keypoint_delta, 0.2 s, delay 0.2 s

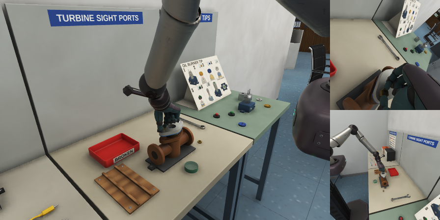R -8 368 658, 0 100 0, 38 0 93, 5, tips 17 32 106, 18 60 109, 6 44 67, -10 40 60, -21 40 54. Base. Camera 505, -1 40 92, 100 1 0

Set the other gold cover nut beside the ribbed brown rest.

R497500503523501508479500493t501508495i502488493m500501496r500501497l500501497 B500500500
